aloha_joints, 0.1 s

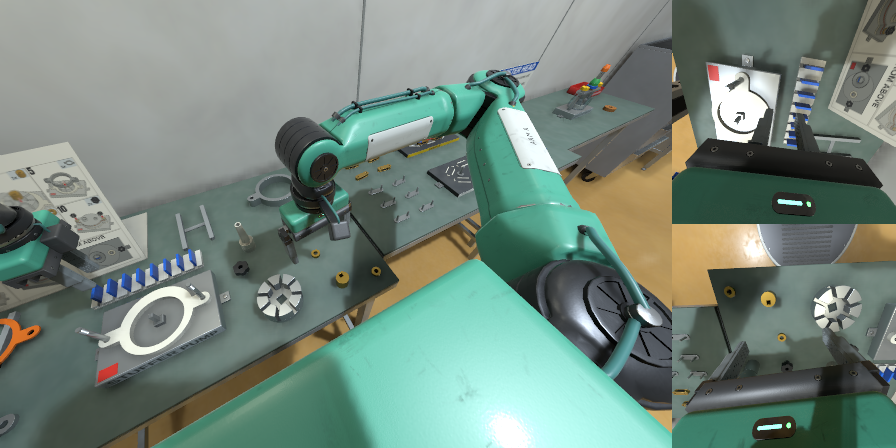R joints 97 42 -86 136 100 -93 87, 373 -133 146, 1 -2 -100, -14 99 -2, 110. L joints 107 58 -103 115 -81 87 145, 517 283 136, 0 -1 -100, 100 -2 0, 32. Torso joints 575. Base. Camera 122 -36 522, 56 -31 -77, -48 -88 0
[1.874, 1.012, -1.804, 2.007, -1.409, 1.520, 2.525, 0.29, 1.701, 0.725, -1.500, 2.376, 1.745, -1.626, 1.519, 1.00, 0.575, 0.000, 0.000, 0.000]

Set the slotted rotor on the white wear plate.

[1.916, 1.052, -1.802, 1.921, -1.389, 1.575, 2.402, 0.29, 1.664, 0.645, -1.529, 2.368, 1.682, -1.599, 1.535, 1.00, 0.577, 0.000, 0.000, 0.000]
